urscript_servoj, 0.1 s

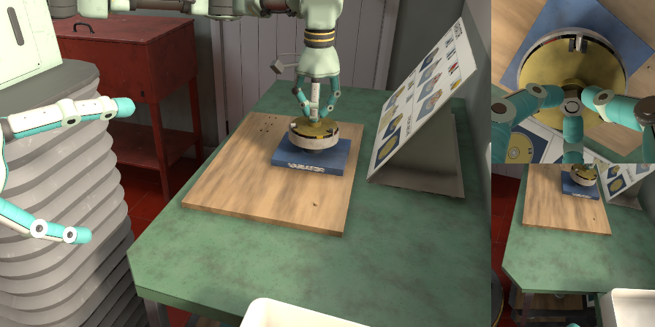R joints 35 57 -9 120 -92 88 -136, 422 -199 1115, 18 88 -45, 94 -29 -18, 142, tips 0 -82 147, 71 41 147, -71 41 147. L joints 76 47 -71 80 -142 120 148, 563 345 945, 1 -1 -100, -93 37 -1, 18, tips 0 17 146, 15 -9 147, -15 -8 147. Torso joints 382. Base. Camera 719 -473 1323, -31 79 -52, 94 35 -3
servoj([0.6104, 0.9984, -0.1637, 2.0873, -1.5978, 1.5415, -2.3766]) # right
rq_move(0) # right
set_thumb([0.000, -0.082, 0.147]) # right
set_index([0.071, 0.041, 0.147]) # right
set_middle([-0.071, 0.041, 0.147]) # right
servoj([1.3348, 0.8174, -1.2310, 1.3985, -2.4713, 2.0905, 2.5903]) # left
rq_move(223) # left
set_thumb([0.000, 0.017, 0.146]) # left
set_index([0.015, -0.009, 0.147]) # left
set_middle([-0.015, -0.008, 0.147]) # left
set_torso([0.382])
set_base([0.000, 0.000, 0.0000])

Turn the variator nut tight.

servoj([1.3500, 0.8191, -1.2587, 1.3945, -2.4453, 2.0702, 2.4542]) # left
rq_move(229) # left
set_thumb([0.000, 0.013, 0.146]) # left
set_middle([-0.015, -0.009, 0.147]) # left
set_base([0.000, 0.000, -0.0003])
